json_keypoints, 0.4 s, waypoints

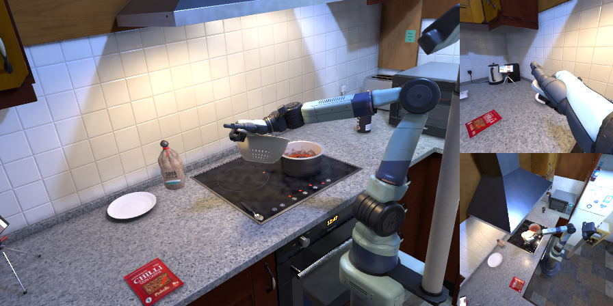R 389 278 291, -5 78 -62, 80 40 45, 0, tips 64 96 78, 22 46 66, 5 46 62, -12 43 57, -29 45 53. Camera -501 869 755, 76 -49 -41, -58 -81 -11
{"arm": {"points": [394.6, 184.2, 365.0, 380.9, 274.4, 286.3, 396.8, 282.4, 295.3], "thumb": [64.0, 96.4, 78.5], "index": [22.1, 46.5, 65.8], "middle": [4.9, 46.3, 62.1], "ring": [-12.2, 43.0, 56.6], "little": [-29.1, 45.1, 52.8]}}

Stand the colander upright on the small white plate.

{"arm": {"points": [393.9, 298.1, 329.3, 382.4, 374.4, 236.8, 396.7, 384.9, 245.9], "thumb": [63.1, 96.5, 79.5], "index": [22.5, 47.6, 64.1], "middle": [5.0, 47.8, 59.7], "ring": [-12.3, 44.7, 56.0], "little": [-29.1, 45.4, 52.2]}}
